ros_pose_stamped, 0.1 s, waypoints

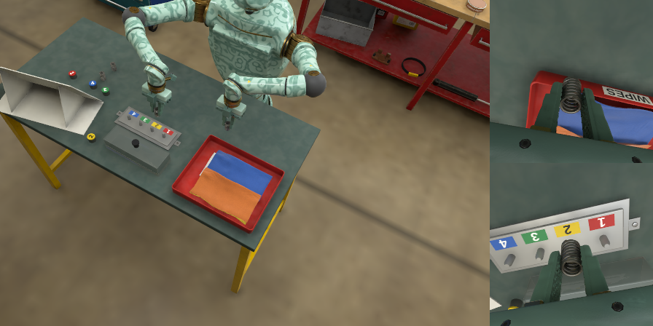R 577 -169 963, 16 0 -99, 2 100 0, 23. L 487 119 964, 15 0 -99, 0 100 0, 23. Base. Camera 1379 518 2271, -49 -17 -85, -45 89 9
right_pose: {position: {x: 0.5770, y: -0.1685, z: 0.9629}, orientation: {x: 0.008, y: 0.997, z: 0.000, w: 0.082}}
right_gripper: {position: 0.0228}
left_pose: {position: {x: 0.4870, y: 0.1186, z: 0.9641}, orientation: {x: -0.001, y: 0.997, z: 0.001, w: 0.076}}
left_gripper: {position: 0.0232}
base: {forward: 0.0000, left: 0.0000, turn_left: 0.000}

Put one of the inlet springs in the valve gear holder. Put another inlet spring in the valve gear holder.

right_pose: {position: {x: 0.5773, y: -0.1681, z: 0.9632}, orientation: {x: 0.008, y: 0.996, z: -0.001, w: 0.084}}
right_gripper: {position: 0.0192}
left_pose: {position: {x: 0.4864, y: 0.1201, z: 0.9641}, orientation: {x: -0.005, y: 0.997, z: 0.001, w: 0.075}}
left_gripper: {position: 0.0183}
base: {forward: 0.0008, left: -0.0516, turn_left: 0.001}
